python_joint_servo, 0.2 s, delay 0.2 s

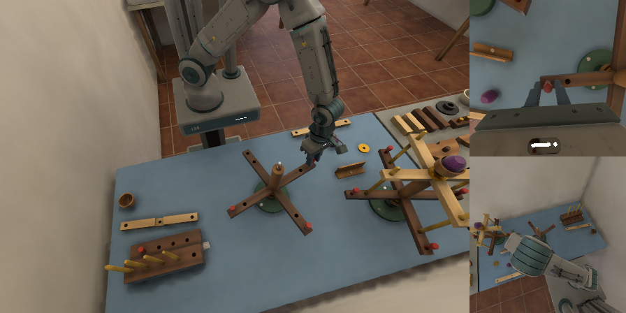R joints -58 38 -18 110 15 27 14, 440 334 127, 14 2 -99, 30 -95 2, 28. Torso joints 550. Base. Camera 767 -11 799, -53 9 -84, 24 97 -5
arm.servo_j([-1.007, 0.666, -0.319, 1.926, 0.257, 0.471, 0.237])
arm.gripper.move(0.028)
torso.move(0.550)
base.move(0.000, 0.000, 0.000)

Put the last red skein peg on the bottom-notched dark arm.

arm.servo_j([-1.004, 0.576, -0.342, 1.989, 0.231, 0.494, 0.225])
